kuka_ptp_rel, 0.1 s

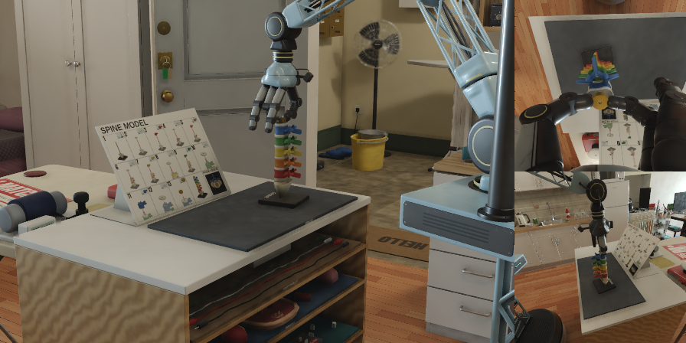R joints 6 30 15 88 -7 63 -90, 770 60 257, 0 2 -100, -18 98 2, 20, tips 0 -23 157, 30 98 175, 0 20 159, -30 95 176. Torso joints 477. Base. Camera -864 1511 638, 75 -62 -24, -64 -77 0

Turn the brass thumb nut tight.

PTP_REL {A1 -1.37, A2 -0.28, A3 -1.89, A4 0.22, A5 1.03, A6 -0.26, A7 8.26}
GRIP(5.2)
